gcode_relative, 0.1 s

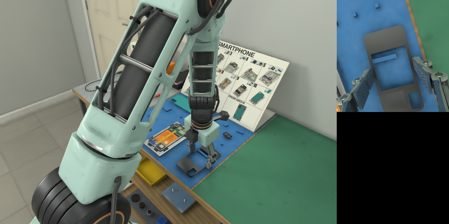R 462 -131 27, 18 -4 -98, -57 -82 -7, 76. Base. Camera -120 -171 647, 77 21 -60, 26 -96 0

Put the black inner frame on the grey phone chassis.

G91 G1 X-0.2 Y0.6 Z4.7 A0.0 B0.0 C0.0 S70.6
